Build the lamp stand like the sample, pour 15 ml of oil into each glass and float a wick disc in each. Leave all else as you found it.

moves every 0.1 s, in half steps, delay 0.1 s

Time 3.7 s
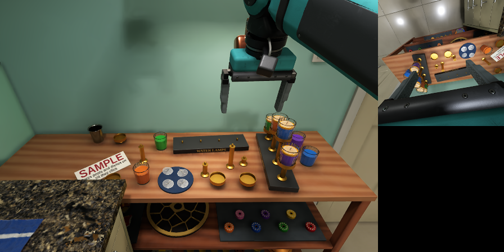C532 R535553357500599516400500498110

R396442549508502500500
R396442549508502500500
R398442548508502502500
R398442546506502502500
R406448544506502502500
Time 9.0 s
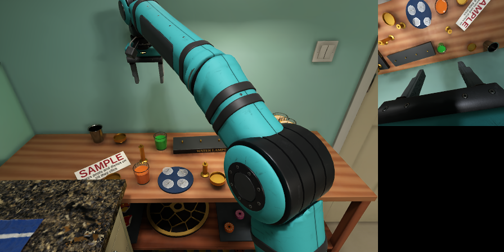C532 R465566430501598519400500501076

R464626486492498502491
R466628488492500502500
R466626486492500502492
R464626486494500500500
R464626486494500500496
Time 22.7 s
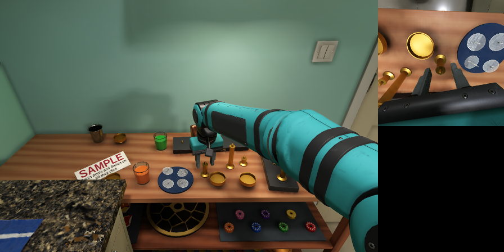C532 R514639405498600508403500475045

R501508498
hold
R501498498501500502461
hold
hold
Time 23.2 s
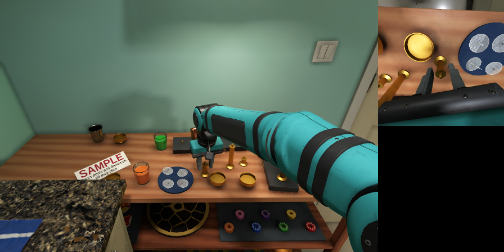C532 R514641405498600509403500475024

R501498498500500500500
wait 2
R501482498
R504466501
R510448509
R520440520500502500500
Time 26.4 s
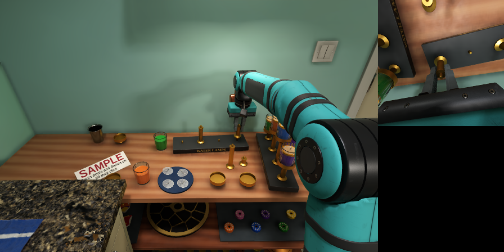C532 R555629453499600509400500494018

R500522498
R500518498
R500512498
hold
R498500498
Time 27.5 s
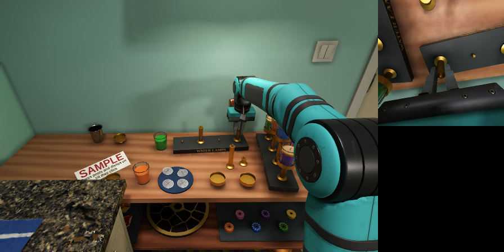C532 R555634453499600509400500494018

R500528500
R500532500
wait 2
R500522500
R500512498
R500502498
R500494498
R500492498
hold
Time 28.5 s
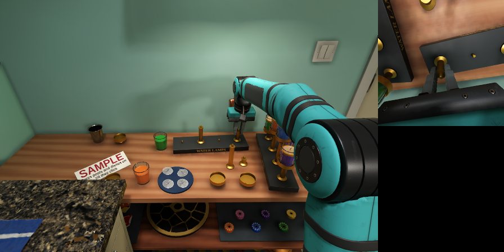C532 R555634453499600509400500494018

hold
R500496496500500500500
hold
hold
hold
R500496498
hold
hold
hold
R500496498500500500520
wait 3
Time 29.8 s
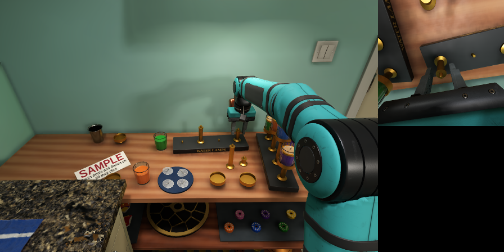C532 R555634453499600509400500494038

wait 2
R500480498
R498460496
R498434492
R497420488
R493424476
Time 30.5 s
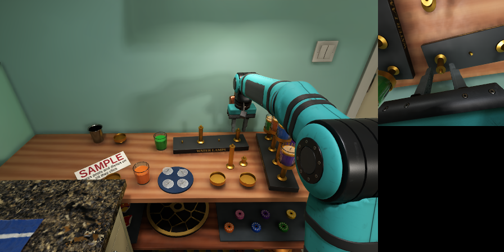C532 R555629453499600509400500494038

R488436463500502500503
R479456441
R472468422498504500500
R465474400498506500500
R461476388500506500504
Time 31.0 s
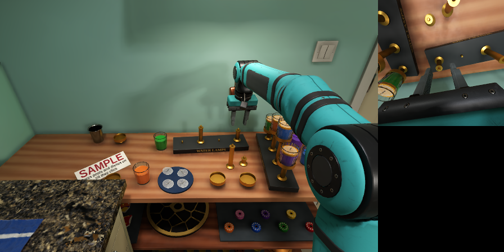C532 R552617444499600509400500495041

R458476384500506500500
R461478389
R468488409498504500500
R475500430
R484516456
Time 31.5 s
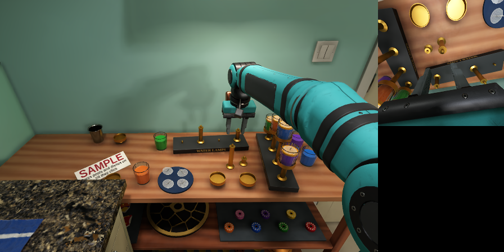C532 R543612421500600509400500499045

R492522474
R496520488
hold
hold
hold
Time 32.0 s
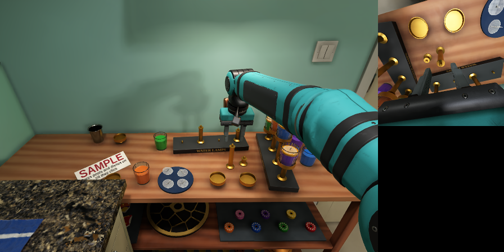C532 R541616415500600508400500500045

hold
R502508500
R502522500502502500500
R500540500
R500552500
R500558502
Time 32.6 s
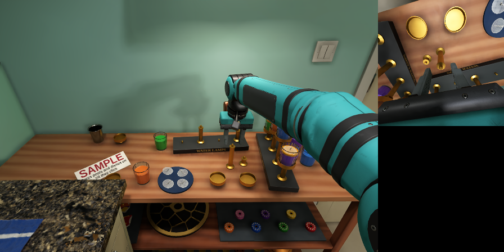C532 R541621416500600509400500501045

R500558502
R500548500
R500536500
R500520498
hold
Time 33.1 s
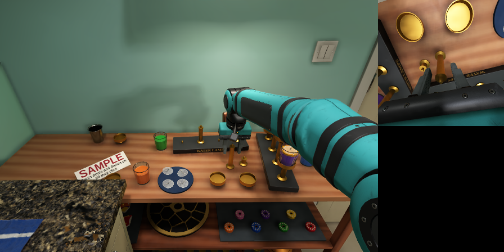C532 R541632416500600509400500501045

hold
R502498498500500500462
hold
hold
hold
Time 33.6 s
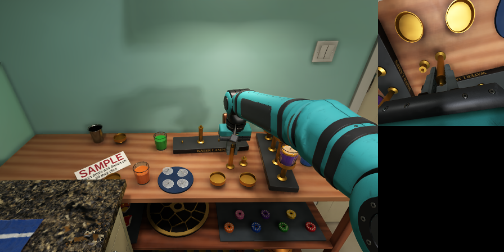C532 R541633416500600509400500501019

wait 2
R500484498
R500468500
R498448506
R496440514
R492442530500498500500
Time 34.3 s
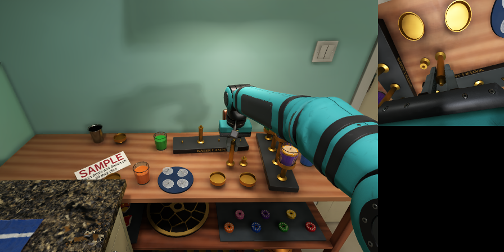C532 R541629416500600509400500501018

R490452546500496500500
R486460570
R482464588500496500500
R477466604500494502500
R477468608
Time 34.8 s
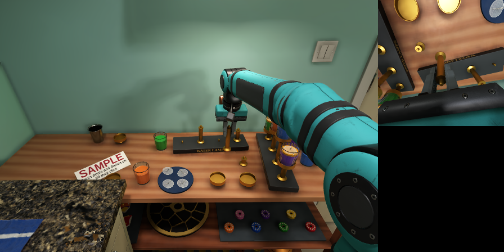C532 R538618430500600509400500499018

R480470600502494500500
R483476584
R486490564502496500500
R490504544
R495518526
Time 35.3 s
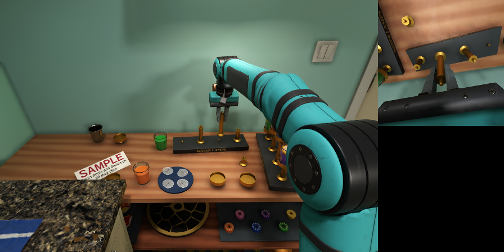C532 R534614449499600509400500495018

R497524514
R500518504
R500508500
hold
hold
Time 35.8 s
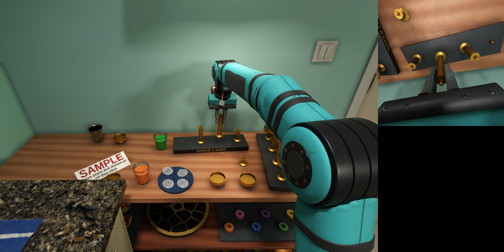C532 R534619452499600509400500495018

R502504498
R502512498
R502520498
R500522498
R500522498
R500520498
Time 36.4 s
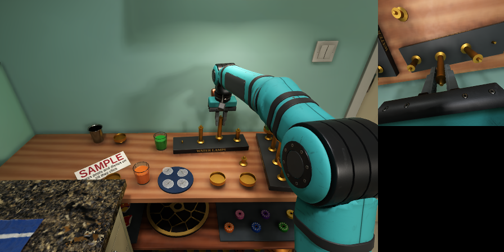C532 R534621452499600509400500495018

R500516498
R500512498
hold
hold
hold
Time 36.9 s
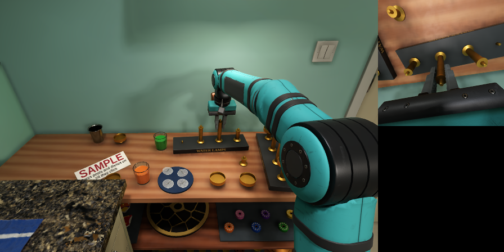C532 R534626452499600509400500495018

R500506498
R500514498
R500520498
R500524500
R500528500
R500532500
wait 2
R500522500
R500512500
R500502498
R500492498
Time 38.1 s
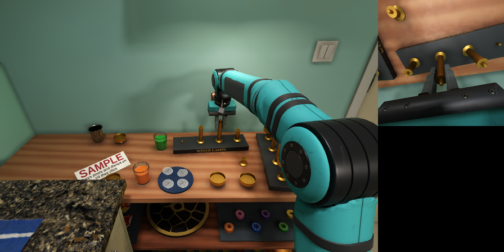C532 R534626452499600509400500495018

hold
R500490498
hold
hold
R500494496
hold
hold
hold
R500496498
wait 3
R500496498500500500520
hold
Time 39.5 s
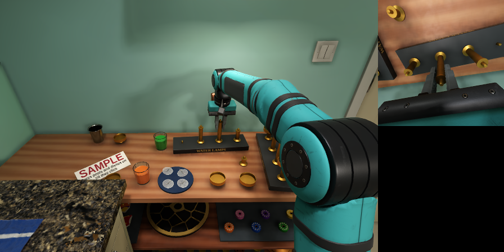C532 R534626452499600509400500495018

hold
hold
hold
hold
R502482498
R500462498
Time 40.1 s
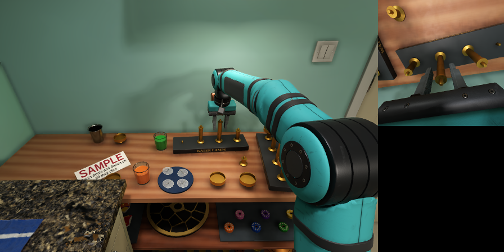C532 R534626452499600509400500495038

R500436496
R500420494
R505420488
R509432484
R515458475498500500500
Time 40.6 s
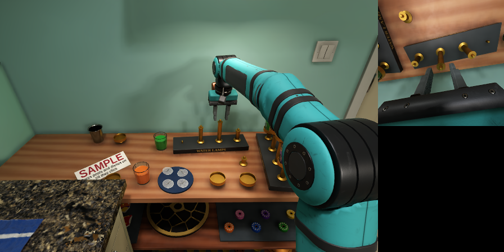C532 R534612451499600509400500495038

R524484465496502500503
R533514450
R543536436496504500500
R552552422494504500500
R560562414492504500504
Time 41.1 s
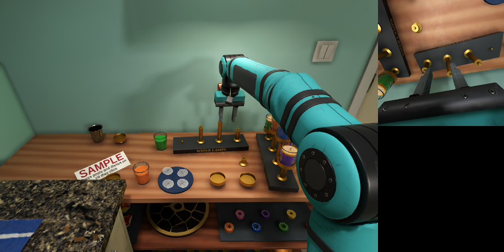C532 R539612443500600507400500496041

R563566410492504500500
R563568410492504500500
R556566419494506500500
R543564435494504500500
R528554456
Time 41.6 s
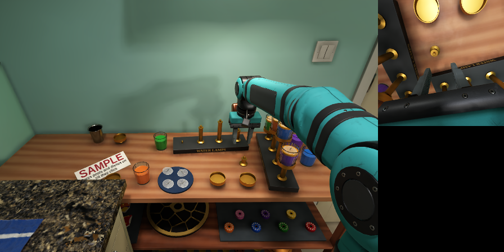C532 R552626425499600502400499499045

R516544476
R506526490
hold
hold
hold
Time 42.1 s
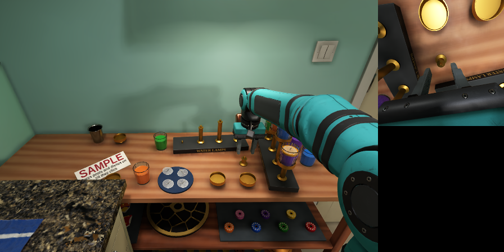C532 R556635420500600500400500500045

R500510498
R500524498
R500542498
R500554498
R500550498
R500540498500502500500
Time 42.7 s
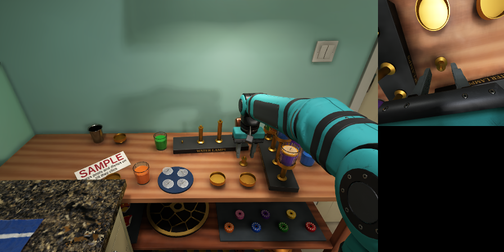C532 R556642420500600500400500500045

R500522498
hold
hold
R500498498500500500461
hold
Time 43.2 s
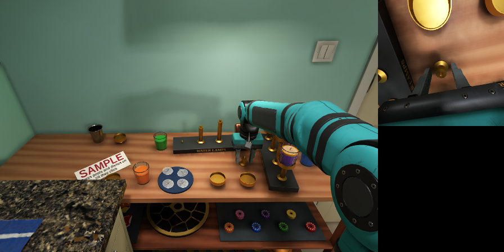C532 R556647420500600500400500501045

hold
hold
hold
hold
R498482498
R496466498
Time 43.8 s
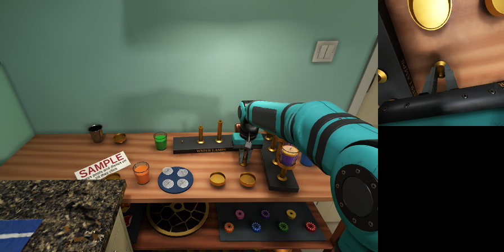C532 R556647420500600500400500501018

R486444498
R472432496500498500500
R446428495
R420430497500498500500
R398440504500498500500
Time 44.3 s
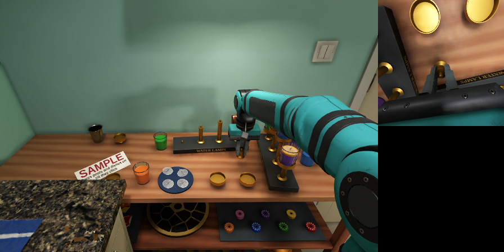C532 R550635419500600500400500500018

R386452512500496500500
R380468526
R380480537500496502500
R381488548
R385494556500496502500
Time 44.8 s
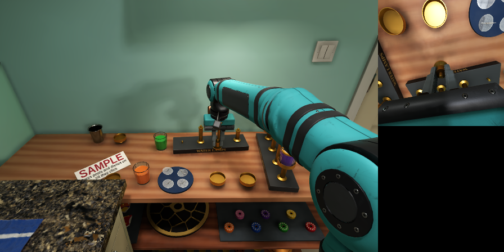C532 R528627423500600500400500498018

R390496565
R394498573
R401500578500498500500
R409502579
R425510571
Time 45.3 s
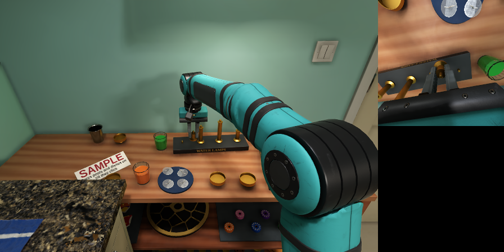C532 R502627439500600499400500496018

R441520555502498502500
R462526536
R479528521
R492520508
hold
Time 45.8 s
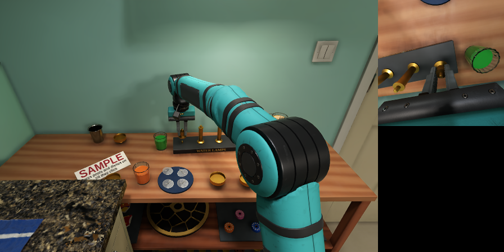C532 R492632449500600500400500495018

hold
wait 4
R504496498
hold
hold
hold
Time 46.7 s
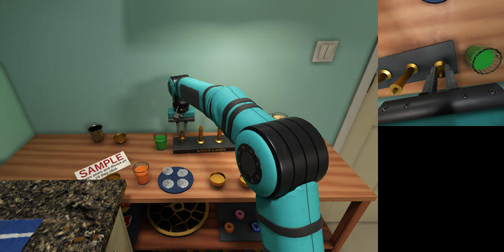C532 R491633450500600500400500495018

R500504500
R500512498
R500520498
R502524498
R502524498
R502522498
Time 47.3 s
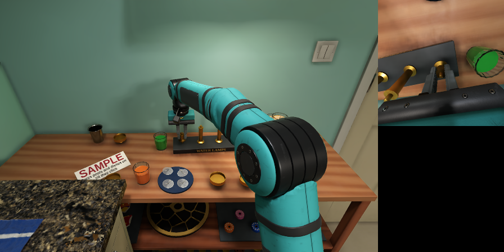C532 R491637450500600500400500495018

R502516498
R502512498
hold
hold
hold
R500508498
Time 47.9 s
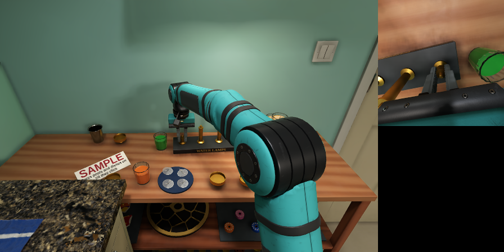C532 R491640450500600500400500495018

R500516498
R500522498
R502526500
R502530500
R502532500
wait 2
R502522498498500500500
R502512498
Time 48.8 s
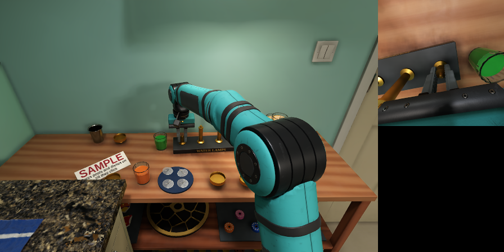C532 R491641450500600500400500494018

R502502498
R500494498
R502492498
hold
R502492498
hold
hold
R502496498500500500500
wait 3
R502496498500500500520
hold
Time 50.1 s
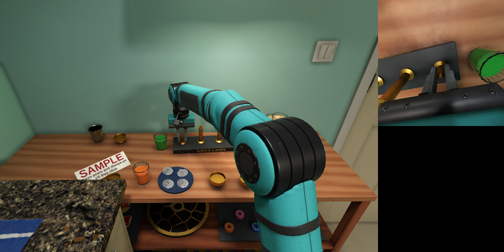C532 R491641450500600500400500494018

hold
hold
hold
hold
R502480498
R502462500
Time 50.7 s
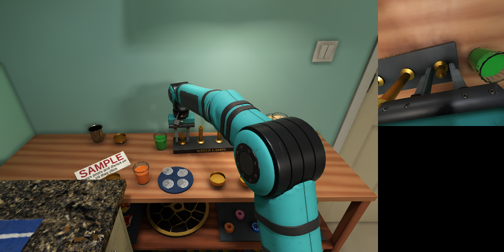C532 R491641450500600500400500494038

R500438500
R500424498
R498426498
R494438500500500500503
R482460503502502500500
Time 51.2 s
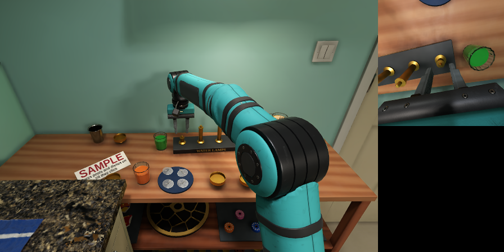C532 R491629450500600500400500494038

R468478504504502500505
R444488507508502500500
R423494510512502501506
R399496513514502501500
R385496517516502501506
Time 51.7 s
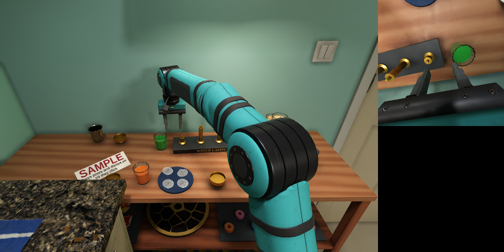C532 R480624451500600505400500496050

R375498519516502501500
R373498519518502503506
R373504519518504503500
R373506518518504503506
R373512519518504500500
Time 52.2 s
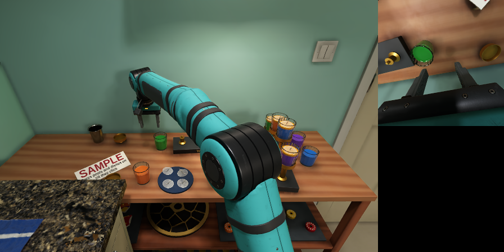C532 R453624456500599517400500498068

R376516518518502500505
R378524516518502500500
R382530517516502502504
R392536517514502502500
R412540516512502500500
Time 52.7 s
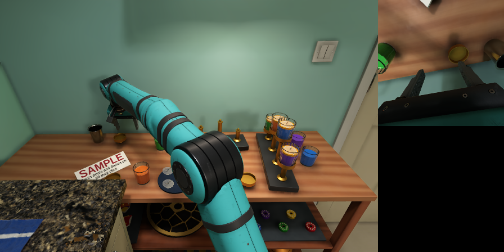C532 R426630460500596529400500500077

R438538512
R466532508506500502500
R486520504504500502500
hold
hold
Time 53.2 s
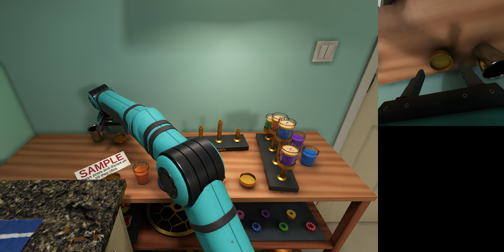C532 R415637463500594534400500500077

hold
R502506500
R502518502
R502534506
R500542506
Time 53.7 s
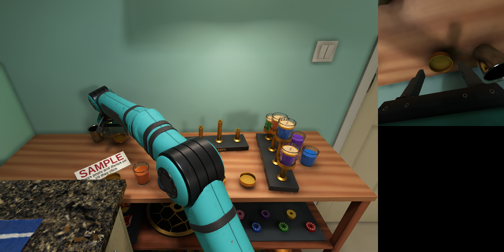C532 R415640463500594534400500500077

R502540506
R502530504
R502516502
hold
hold
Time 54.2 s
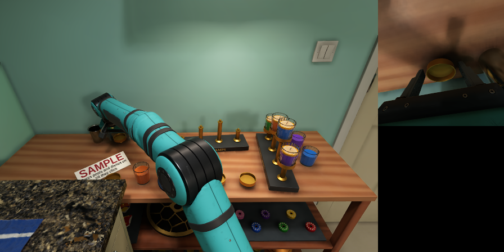C532 R415647464500594534400500500077

R502496498500500500467
hold
hold
hold
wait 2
R502482498
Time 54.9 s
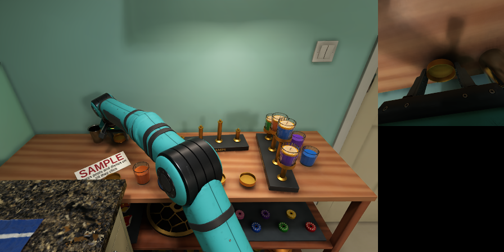C532 R415647464500594534400500500059

R506464496
R520442492
R538428488
R568422484500498500500
R592424480
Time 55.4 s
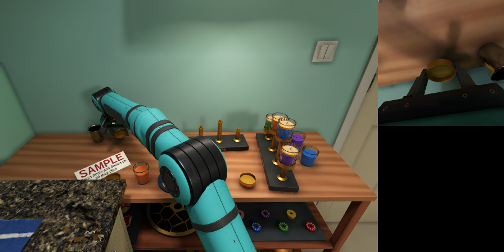C532 R419638463500594534400500500059

R612432478500498500500
R620440478500498500500
R626450477500498500500
R630458477500496500500
R630466476
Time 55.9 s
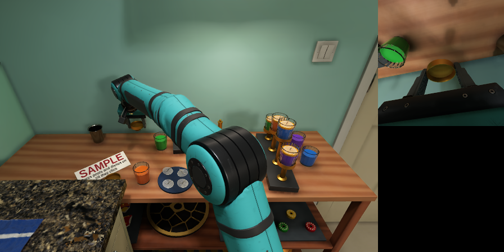C532 R443626459499594534400500498059

R633472475
R633478476500498500500
R633482476
R629486476500496500500
R621486476
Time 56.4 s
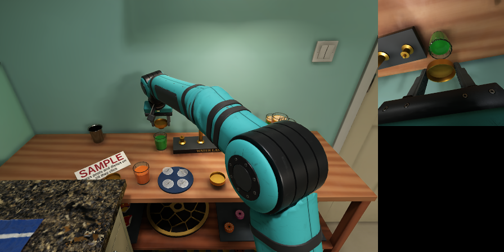C532 R471622454498594534400500496059

R601488480
R581490484500498498500
R555500491
R536512494
R520524495
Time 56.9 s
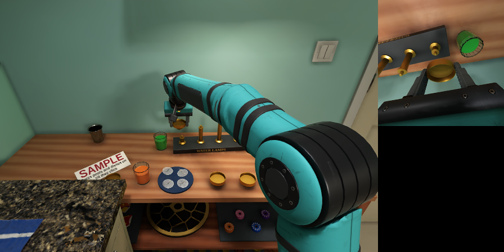C532 R489621451498594534400500494059

R510528497
R504520496
hold
hold
hold
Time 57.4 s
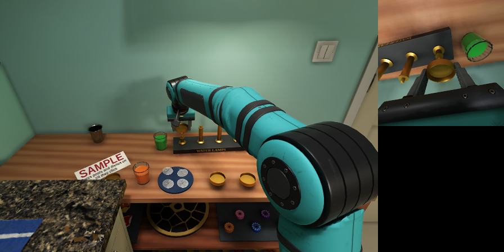C532 R491626451498594534400500495059

R502504498
R502512498
R502520498
R502524498
R502524498
R502522498
